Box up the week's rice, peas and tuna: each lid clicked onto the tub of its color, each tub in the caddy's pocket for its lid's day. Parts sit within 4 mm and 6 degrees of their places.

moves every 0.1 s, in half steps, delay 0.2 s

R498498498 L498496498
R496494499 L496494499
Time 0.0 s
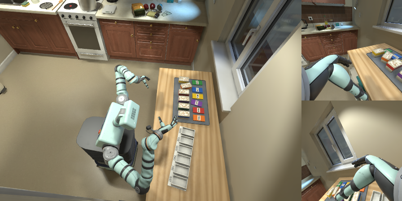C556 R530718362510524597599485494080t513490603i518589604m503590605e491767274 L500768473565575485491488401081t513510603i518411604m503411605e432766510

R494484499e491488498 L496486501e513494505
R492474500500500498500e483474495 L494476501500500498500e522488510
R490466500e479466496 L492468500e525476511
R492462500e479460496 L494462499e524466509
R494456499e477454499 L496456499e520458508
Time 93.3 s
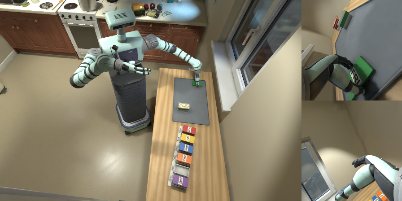C556 R495645400586524544548485414080t513490603i518589604m503590605e391688410 L626814512530595499508499600066t513500605i518422606m503422606e556752570

L498496509t500499500i500502500m500502500
L497502507t500493500i500508500m500508500
L497506505t500490500i500511500m500512500
L496506503500498500500t500490500i500511500m500511500
Lt500501500i500501500m500500499
Lt500488500i500507500m500504499
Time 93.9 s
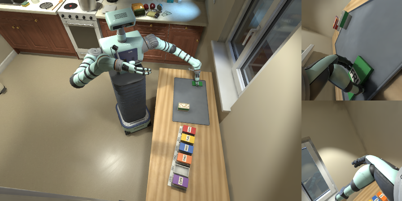C556 R495645400586524544548485414080t513490603i518589604m503590605e391688410 L626815513530595498508500600056t513495605i518425605m503428606e556753571

Lt501474497i500516499m500509498
L501504504t502465492i500523497m500513497
L501500504t502467493m501514497
L500480502t502467491i500526496m501517496
L495454497
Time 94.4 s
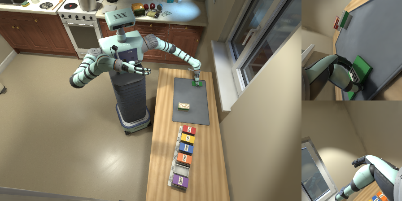C556 R495646400586524544548485414080t513490603i518589604m503590605e391688410 L626815513530595498507500600052t513492605i517427605m503427605e556753571

L486432480t501466491i500524496m500516497
L474424464500502500500t501465491
L463432446
L455444430500502500500
L449460419500504500500
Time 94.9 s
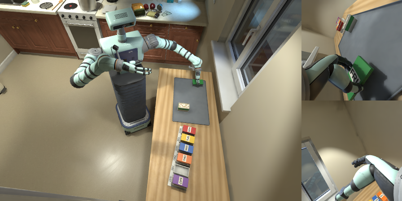C556 R495645400586524544548485414080t513490603i518589604m503590605e391688410 L623803509530595499507499600051t513493605i518429605m503429605e557746576

L446472413
L444482414
L444490414498502500500
L443492412498504500500e514526448
L441494410e510532441
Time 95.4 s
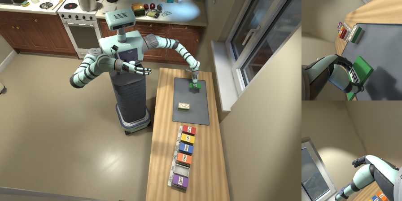C556 R495646400586524544548485414080t513490603i518589604m503590605e391688410 L610794487530595499509498600051t512493604i518429605m503429605e563742572

L441496412e510530437
L441496412500502500500e506530431
L443498412500504500500e501534426
L444498414
L444498417498502500500
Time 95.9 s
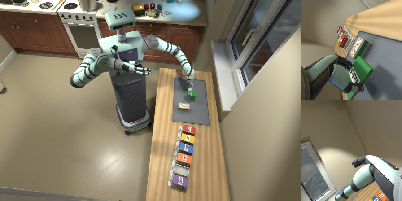C556 R495646400586524544548485414080t513490603i518589604m503590605e391688410 L595793462530595498511499599051t512493604i518429605m503429605e566750556

L450498424498502500500
L462498442
L474500464
L486500482t503464491i499522496
L493500493
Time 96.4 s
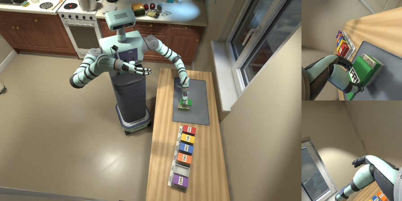C556 R495646400586524544548485414080t513490603i518589604m503590605e391688410 L582794440530595497513499599051t512493604i518429605m503429605e564756537

L496498499
hold
hold
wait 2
L498498502
hold
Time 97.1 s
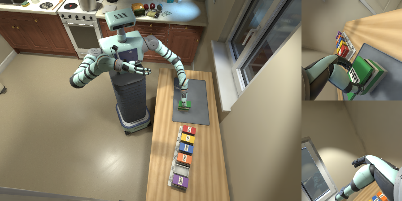C556 R495646400586524544548485414080t513490603i518589604m503590605e391688410 L580794437530595497513499599051t512493604i517429605m503429605e564758534

hold
L498496502
hold
L498498500500502500500
L498502500499504504500
L498508500499506506500
L498510500498506502500
L498510500
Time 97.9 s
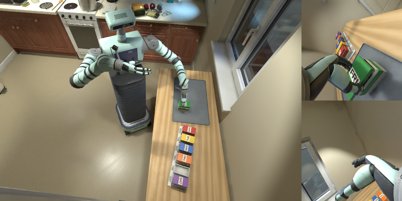C556 R495646400586524544548485414080t513490603i518589604m503590605e391688410 L580795437529596496514500599051t512493604i517429605m503429605e564757534

L498512502500500500500
L498514502
L496514501
L498514502
L498516502
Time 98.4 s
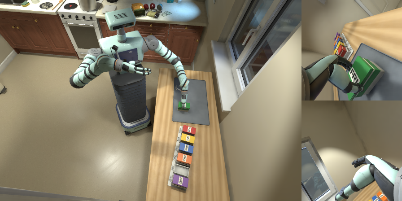C556 R495646400586524544548485414080t513490603i518589604m503590605e391688410 L580799437527596495517500599051t513493605i517429605m503429605e563758534

L498522502
hold
hold
L500518502
hold
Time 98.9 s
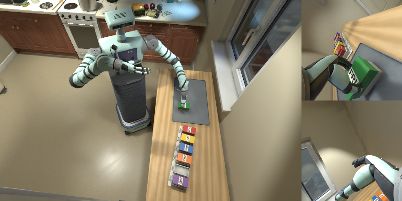C556 R494645401586524544548485414080t513490603i518589604m503590605e391688410 L580801437528596494517501599051t510494604i516430605m502430605e562759534

L500512502
L505488497
L514458489
L531434473e520474467
L543424463
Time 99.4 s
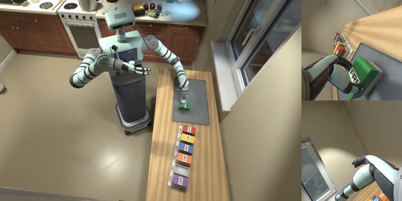C556 R495646400586524544548485414080t513490603i518589604m503590605e391689410 L581799436527596495517500599051t512494604i517430605m503430605e563759533

L546426456
L544432456
L534450467
L522466479
L512480489t501463491i500522496m501513497
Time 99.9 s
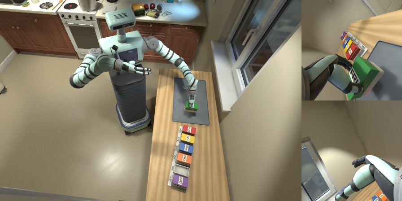C556 R495645400586524544548485414080t513490603i518589604m503590605e391688410 L593782425527596495517500599051t512494604i517430605m503430605e568750521

L505488497
L500490500
hold
hold
hold
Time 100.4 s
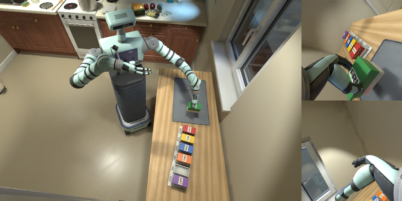C556 R495645400586524544548485414080t513490603i518589604m503590605e391688410 L596779423527596495517500599051t511494604i517430605m504430605e569747517

hold
hold
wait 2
Lt504463492
B502499500
B504498499
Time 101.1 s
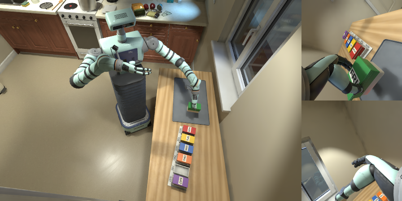C556 R495646400586524544548485414080t513490603i518589604m503590605e391688410 L596779423527596495517500599051t511494604i517430605m504430605e569747517

L498496498 B505497499
B505497499
B506496498
B508496498
B508496498
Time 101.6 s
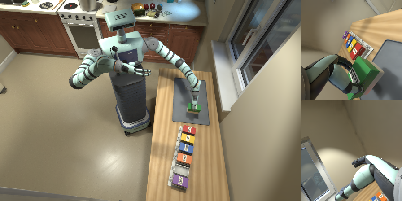C556 R495646398586524544548485414080t513490603i518589604m503590605e390688408 L596779420527596495517500599051t512494604i517430605m504430605e569747514

B508495498
B509495498
B509495498
B509495498
B509496498
